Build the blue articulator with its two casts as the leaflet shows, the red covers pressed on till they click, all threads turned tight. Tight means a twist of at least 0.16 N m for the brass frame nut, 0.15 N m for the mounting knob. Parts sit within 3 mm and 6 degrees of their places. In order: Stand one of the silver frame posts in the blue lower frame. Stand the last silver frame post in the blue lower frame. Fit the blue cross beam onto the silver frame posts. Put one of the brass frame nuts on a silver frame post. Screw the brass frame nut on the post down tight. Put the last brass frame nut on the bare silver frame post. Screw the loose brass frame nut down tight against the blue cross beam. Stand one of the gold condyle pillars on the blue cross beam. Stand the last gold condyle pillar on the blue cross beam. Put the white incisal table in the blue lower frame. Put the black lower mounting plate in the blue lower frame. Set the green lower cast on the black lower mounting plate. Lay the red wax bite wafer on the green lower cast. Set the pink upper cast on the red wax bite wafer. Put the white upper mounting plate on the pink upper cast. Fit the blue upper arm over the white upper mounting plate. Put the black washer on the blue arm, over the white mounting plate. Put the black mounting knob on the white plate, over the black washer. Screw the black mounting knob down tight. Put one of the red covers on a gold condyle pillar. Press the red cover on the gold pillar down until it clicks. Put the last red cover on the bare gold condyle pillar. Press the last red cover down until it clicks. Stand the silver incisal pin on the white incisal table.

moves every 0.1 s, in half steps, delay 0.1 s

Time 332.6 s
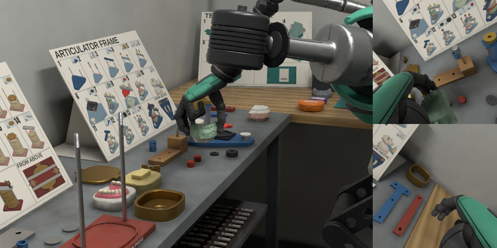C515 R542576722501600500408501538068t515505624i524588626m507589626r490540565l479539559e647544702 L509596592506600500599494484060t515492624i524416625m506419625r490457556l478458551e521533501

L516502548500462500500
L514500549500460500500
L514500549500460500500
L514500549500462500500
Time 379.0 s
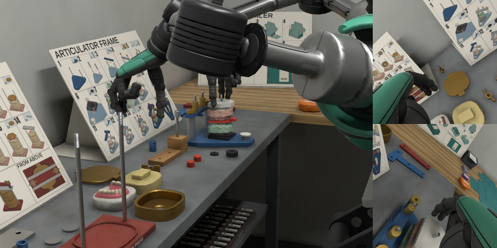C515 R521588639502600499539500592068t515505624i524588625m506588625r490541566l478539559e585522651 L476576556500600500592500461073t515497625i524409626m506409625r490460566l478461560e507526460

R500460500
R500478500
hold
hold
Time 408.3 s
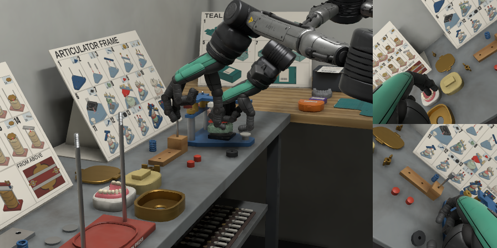C515 R527604607500600500409500541020t517523610i517573612m506543578r490540566l478539559e605530659 L504576542500600500592500461073t515497625i524409626m506409625r490460566l478461560e566537456

Rt500471515i505531513m499544547
Rt498472507i506522505m501554535
Rt498482500i505509500m502548516
Rt498492498i503504499m501526502
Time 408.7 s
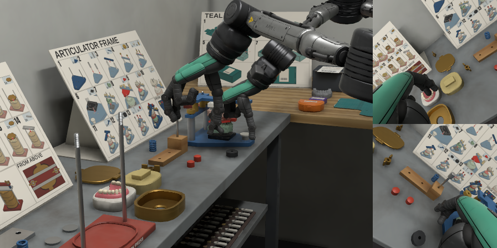C515 R527604607500600500409500541092t517491624i522601626m506595626r490540566l478539559e605530659 L504576542500600500592500461073t515497625i524409626m506409625r490460566l478461560e566537456

Rm500511500
hold
hold
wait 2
R500498498t499512502i500494501m500495500 L495498486
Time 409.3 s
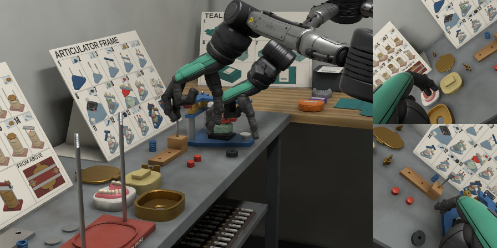C515 R527604607500600500409500541096t516488623i524605624m506606626r490540566l478539559e605530659 L504576542500600500592500461073t515497625i524409626m506409625r490460566l478461560e566537456

R501498494t500517502i500488501m500489500 L489498469
Rt500516501i500489500m500489499 L484500452
Rt500510500i500493499m500489500 L481500444
Ri500493499m500490500 L482500446
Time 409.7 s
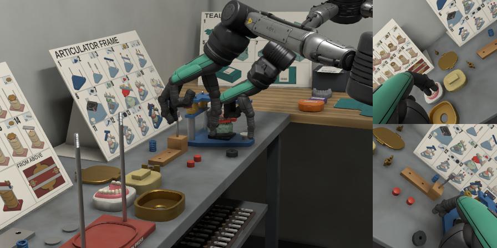C515 R527604607500600500409500541074t515505625i524593626m506595625r490540566l478539559e604530658 L502576535500600500592500460073t515497625i524409626m506409625r490460566l478461560e570539452

R502500500t500506500i500499500m500497500 L486500457
Rt500509500i500496500m500496500r500500498l500501498 L492500477
Rt500499500i500497500r500500501l501500500
Rt500501500i500497500r500499500 L500498500
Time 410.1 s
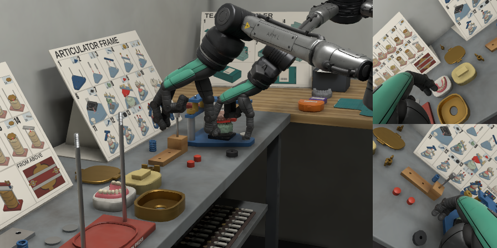C515 R527604607500600500409500541061t515513624i524589625m506588625r490540565l478539559e604530658 L499576528500600501592500460073t515497625i524409626m506409625r490460566l478461560e572540450

Rt500495500i500498500r500500501
hold
hold
R498518502500500498500t500506500i500495500m500494500 L500500500
R498538502498500496500t500512500i500490500m500489500
